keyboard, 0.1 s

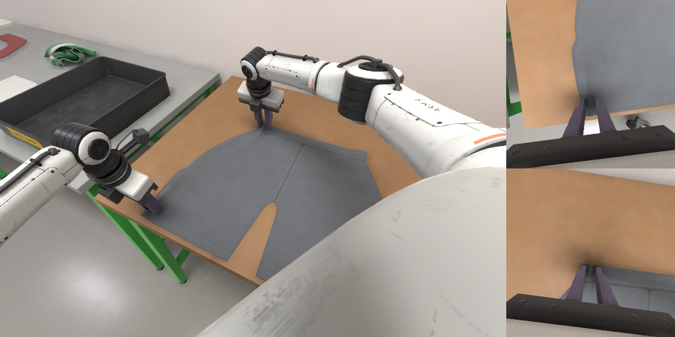R 41 511 654, 13 95 28, 90 1 -44, 22. L -255 513 322, 8 98 16, 89 1 -45, 23. Base. Head -36 49. Camera 1329, 0 75 66, 100 0 0

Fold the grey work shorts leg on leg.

R> d1 x4 L> d1 x6
